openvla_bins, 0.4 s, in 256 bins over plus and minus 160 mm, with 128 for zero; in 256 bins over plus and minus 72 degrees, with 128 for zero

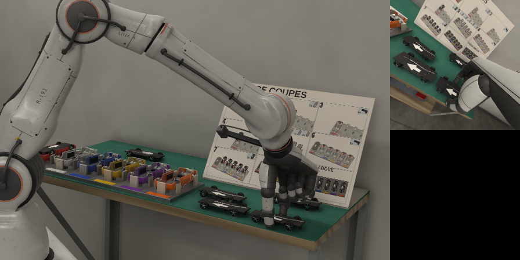R 188 195 1437, -5 97 22, 51 -17 85, 35, tips 21 27 177, 21 106 178, 9 62 106, -14 57 94, -30 55 85. Base. Camera 497, 5 -98 -21

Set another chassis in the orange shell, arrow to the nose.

128 128 127 128 128 128 20 128 138 128 128 117 128 128 128 128 128 128 128 128 128 128 128 128 128
